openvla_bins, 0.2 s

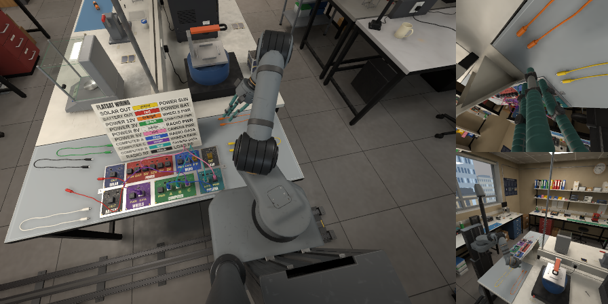R 1 -185 915, -54 53 66, 80 7 59, 27. Base. Camera 1707, 0 -46 -89

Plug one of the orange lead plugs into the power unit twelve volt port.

142 122 148 118 96 151 54 128 128 128
